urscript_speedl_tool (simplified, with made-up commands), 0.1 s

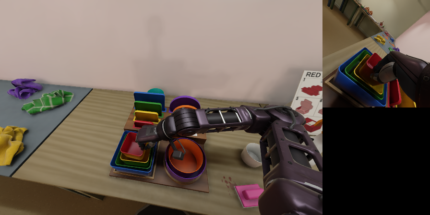R -64 411 204, -21 98 3, -97 -22 9, 0, tips 13 31 104, 18 42 106, 4 42 105, -10 40 102, -24 40 92. Base. Head -6 45. Camera 521, 0 71 71, 100 0 0

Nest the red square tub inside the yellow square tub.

speedl(in_tool([-0.001, 0.004, 0.047, 0.44, 0.00, -0.08]), a=5)
rq_move(255)
set_thumb([0.000, 0.000, 0.000])
set_index([0.000, 0.000, 0.000])
set_middle([0.000, 0.000, 0.000])
set_ring([0.000, 0.000, 0.000])
set_little([0.000, 0.000, 0.000])
set_base([0.000, 0.000, 0.00])
set_head([0.00, 0.00])
